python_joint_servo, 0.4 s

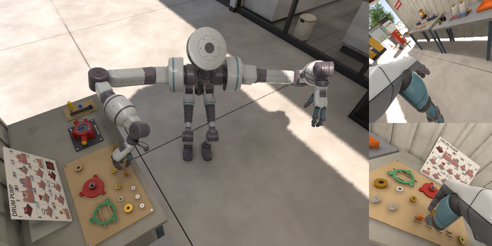R joints -15 113 52 115 61 -94 108, 709 -485 84, 5 -7 -100, 43 -90 9, 5, tips 21 39 153, 24 76 155, 8 54 93. L joints 8 79 72 118 89 -97 18, 508 568 259, 0 0 -100, -100 0 0, 119, tips 21 14 152, 30 -130 154, 6 -130 154. Torso joints 269. Base. Camera 1401 -158 1230, -66 1 -75, 2 100 0
right.servo_j([-0.270, 1.964, 0.903, 2.011, 1.064, -1.645, 1.891])
right.gripper.move(0.005)
right.move_thumb(0.021, 0.039, 0.153)
right.move_index(0.024, 0.076, 0.155)
right.move_middle(0.008, 0.054, 0.093)
left.servo_j([0.144, 1.373, 1.248, 2.063, 1.545, -1.696, 0.306])
left.gripper.move(0.119)
left.move_thumb(0.021, 0.014, 0.152)
left.move_index(0.030, -0.130, 0.154)
left.move_middle(0.006, -0.130, 0.154)
torso.move(0.269)
base.move(0.000, 0.000, 0.000)

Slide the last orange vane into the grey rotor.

right.servo_j([-0.339, 1.993, 0.914, 1.990, 1.043, -1.636, 1.949])
right.gripper.move(0.006)
left.servo_j([0.144, 1.371, 1.248, 2.065, 1.544, -1.696, 0.306])
torso.move(0.270)
